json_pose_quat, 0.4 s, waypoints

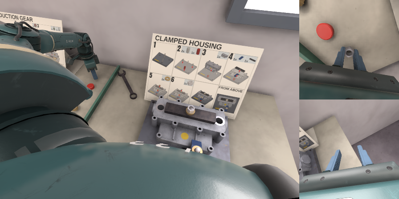R 452 -296 1053, 70 7 -71, 9 -100 -1, 47. L 375 656 867, -1 0 -100, 44 90 -1, 23. Base. Head 38 52. Camera 88 46 1420, 49 38 -79, 62 -79 0
{"right": {"position": [0.452, -0.296, 1.053], "rotation": [0.021, -0.923, -0.039, -0.381], "gripper": 0.047}, "left": {"position": [0.375, 0.656, 0.867], "rotation": [0.007, -0.224, -0.975, 0.003], "gripper": 0.023}, "base": [0.000, 0.000, 0.000], "head": [0.665, 0.906]}

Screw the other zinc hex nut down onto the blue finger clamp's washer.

{"left": {"position": [0.372, 0.626, 0.900], "rotation": [0.007, -0.285, -0.959, 0.003], "gripper": 0.000}}
